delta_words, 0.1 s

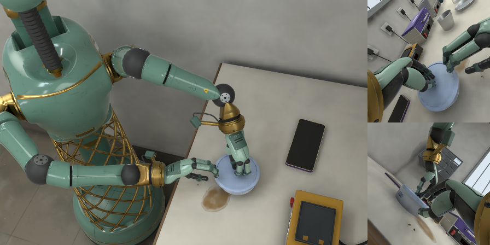R -13 931 513, 79 61 -2, 61 -79 -1, 29, tips 13 18 104, 18 61 105, 3 60 105. L 56 926 525, -4 100 -5, -47 2 88, 3, tips 12 -33 103, 18 -48 105, 3 -48 104. Camera 1778, -7 80 59, 100 8 0

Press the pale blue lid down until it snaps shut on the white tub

R right 1 down 1 tipaway 0 close 1t500500500i500500500m500500500 L left 1 down 13 tipaway 1 tipleft 1 close 2t502488496i499509497m500503499
